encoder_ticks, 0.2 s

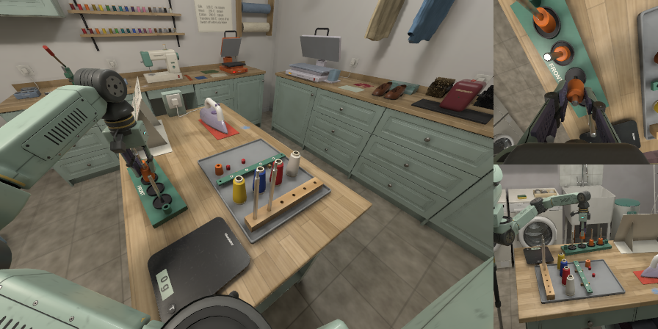R joints -59 106 73 90 74 107 154, 731 104 1009, 0 0 -100, -17 -99 0, 28. Torso joints 617. Base. Head -24 40. Camera 234 -34 1356, 70 -31 -64, -40 -91 0
1382,3251,2878,3069,2888,3262,3800,28,617,0,0,2048,1777,2502

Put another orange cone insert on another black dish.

1369,3214,2906,3109,2918,3227,3789,1,617,0,0,2048,1778,2502
